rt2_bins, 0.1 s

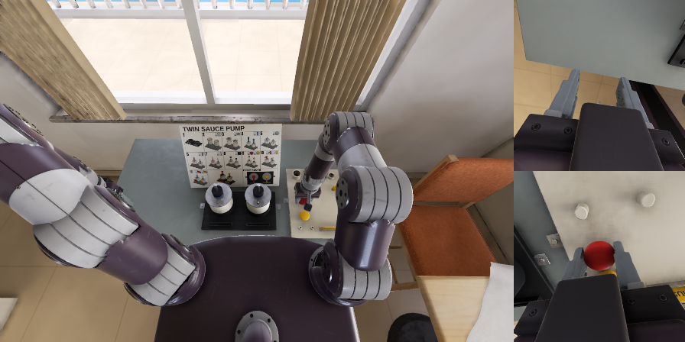R 376 -201 35, 0 0 -100, 0 -100 0, 40. L 275 466 214, -1 -1 -100, 2 -100 1, 54. Base. Head 0 58. Camera 12 1 865, 53 0 -85, 0 -100 0

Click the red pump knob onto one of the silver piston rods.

0 128 137 142 128 128 128 173 128 128 128 128 128 128 109 128 128 128 128 128
